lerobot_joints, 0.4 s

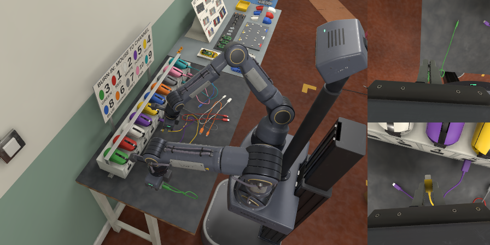R joints -16 51 13 87 -43 45 34, 540 1 84, 21 8 -97, 32 -95 -1, 15. L joints -10 6 -21 99 -19 72 -5, 395 339 247, 0 1 -100, 0 -100 -1, 3. Torso joints 498. Base. Camera 156 714 1187, 23 -57 -79, -92 -40 2
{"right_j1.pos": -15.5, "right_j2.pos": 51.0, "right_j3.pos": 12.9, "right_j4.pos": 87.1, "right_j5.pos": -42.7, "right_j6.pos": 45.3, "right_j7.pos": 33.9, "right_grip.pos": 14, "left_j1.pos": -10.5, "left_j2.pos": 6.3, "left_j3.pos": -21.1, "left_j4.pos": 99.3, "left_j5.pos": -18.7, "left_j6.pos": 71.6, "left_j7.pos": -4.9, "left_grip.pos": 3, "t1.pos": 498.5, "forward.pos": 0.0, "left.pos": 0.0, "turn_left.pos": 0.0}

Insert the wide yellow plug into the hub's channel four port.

{"right_j1.pos": -19.0, "right_j2.pos": 58.7, "right_j3.pos": 6.2, "right_j4.pos": 78.1, "right_j5.pos": -41.3, "right_j6.pos": 45.7, "right_j7.pos": 48.9, "right_grip.pos": 0, "left_j1.pos": -10.5, "left_j2.pos": 6.2, "left_j3.pos": -21.1, "left_j4.pos": 99.4, "left_j5.pos": -18.7, "left_j6.pos": 71.6, "left_j7.pos": -4.9, "left_grip.pos": 0, "t1.pos": 498.6, "forward.pos": 0.1, "left.pos": 0.1, "turn_left.pos": 0.0}
